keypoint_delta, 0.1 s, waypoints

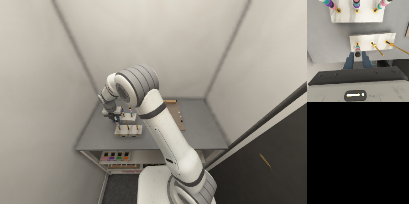R -265 601 439, 0 100 0, 100 0 3, 23. Base. Camera 1617, 0 69 72, 100 0 0

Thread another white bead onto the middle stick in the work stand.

R511475502493500502502500501 B500500500
